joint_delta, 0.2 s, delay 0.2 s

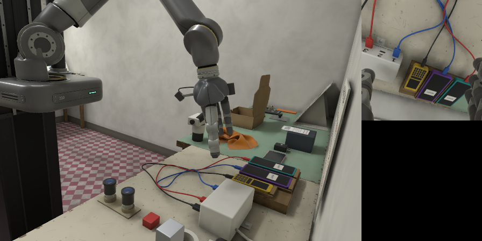R joints -54 39 -52 113 -114 -43 60, 609 111 914, 24 4 -97, -17 99 0, 152, tips 0 -91 177, 30 91 178, 0 90 178, -30 90 178. Torso joints 752. Camera 751 -535 1146, -36 89 -28, 92 39 7

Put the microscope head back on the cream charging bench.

R447477482513477496525477t500514500i500483501m500483500r500483500
